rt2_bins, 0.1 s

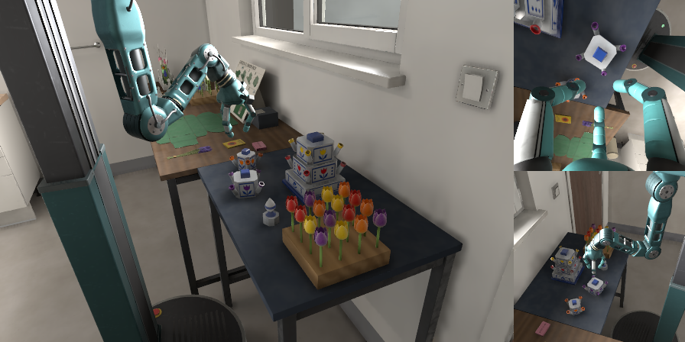R 329 154 227, -1 6 -100, -100 8 1, 51, tips 0 -33 153, 29 17 153, -29 17 153. Base. Camera 186 -881 608, 17 87 -46, 97 -23 -7

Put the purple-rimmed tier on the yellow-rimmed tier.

0 129 125 118 128 130 114 168 128 128 128 128 128 128 128 128 128 128 128 128
